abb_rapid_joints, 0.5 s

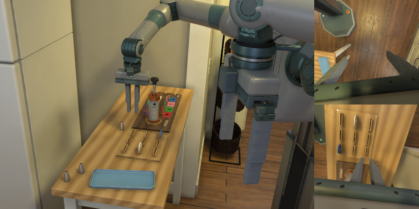R joints 95 60 -114 119 -97 72 -13, 500 -341 929, 0 0 -100, 95 -31 0, 20. L joints 6 108 17 131 -62 94 -136, 352 434 1214, 0 0 -100, 0 100 0, 128. Torso joints 774. Base. Camera 564 932 1548, -12 -90 -42, -99 11 3
T_ROB_R: MoveAbsJ [95.4,60.5,-114.1,119.1,-97.4,72.0,-12.9], vmax, fine, tool0;
T_ROB_R: g_MoveTo 19.8;
T_ROB_L: MoveAbsJ [5.7,108.1,16.5,130.8,-61.7,94.2,-136.4], vmax, fine, tool0;
T_ROB_L: g_MoveTo 128.0;
Set_torso [773.8];
Set_base [0.0,0.0,0.0];

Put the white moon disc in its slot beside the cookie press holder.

T_ROB_R: MoveAbsJ [88.6,43.7,-112.7,122.8,-104.1,70.7,9.4], vmax, fine, tool0;
T_ROB_L: MoveAbsJ [5.8,108.1,16.5,130.8,-61.6,94.2,-136.4], vmax, fine, tool0;
